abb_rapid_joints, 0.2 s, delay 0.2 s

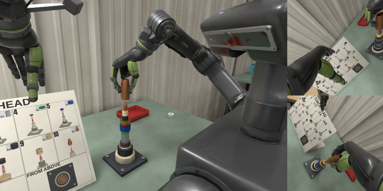R joints 119 24 -71 103 -86 91 -125, 398 1 277, 0 0 -100, 88 48 0, 20, tips 14 30 124, 24 62 124, 5 67 126, -10 43 56, -22 42 51. L joints -22 124 64 101 116 -80 24, 411 246 318, 2 0 -100, -94 34 -2, 96, tips 15 12 123, 21 -106 124, 4 -106 125, -13 -107 122, -28 -104 102. Torso joints 227. Base. Camera -25 335 429, 68 -67 -30, -70 -72 3
T_ROB_R: MoveAbsJ [119.4,24.3,-71.5,102.6,-86.4,90.8,-125.4], vmax, fine, tool0;
T_ROB_R: g_MoveTo 19.8;
T_ROB_R: Set_thumb [13.9,29.6,124.2];
T_ROB_R: Set_index [23.9,62.2,124.4];
T_ROB_R: Set_middle [5.3,66.6,125.9];
T_ROB_R: Set_ring [-10.1,43.0,55.6];
T_ROB_R: Set_little [-21.9,41.8,50.9];
T_ROB_L: MoveAbsJ [-22.2,124.2,63.9,101.4,115.7,-79.8,24.3], vmax, fine, tool0;
T_ROB_L: g_MoveTo 96.0;
T_ROB_L: Set_thumb [15.0,12.0,123.1];
T_ROB_L: Set_index [21.1,-105.7,124.2];
T_ROB_L: Set_middle [4.0,-106.2,125.3];
T_ROB_L: Set_ring [-12.6,-106.9,121.5];
T_ROB_L: Set_little [-28.1,-104.4,102.2];
Set_torso [226.9];
Set_base [0.0,0.0,0.0];

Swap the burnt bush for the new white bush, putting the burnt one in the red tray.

T_ROB_R: MoveAbsJ [117.9,33.1,-71.5,103.8,-85.5,90.7,-132.4], vmax, fine, tool0;
T_ROB_R: g_MoveTo 4.7;
T_ROB_R: Set_thumb [14.4,47.2,119.1];
T_ROB_R: Set_index [22.9,57.6,123.0];
T_ROB_R: Set_middle [5.3,52.0,120.0];
T_ROB_R: Set_ring [-10.4,42.5,55.8];
T_ROB_R: Set_little [-21.5,41.8,50.9];
T_ROB_L: MoveAbsJ [-22.2,124.2,63.9,101.5,115.6,-79.8,24.4], vmax, fine, tool0;
Set_base [0.0,-0.1,0.0];
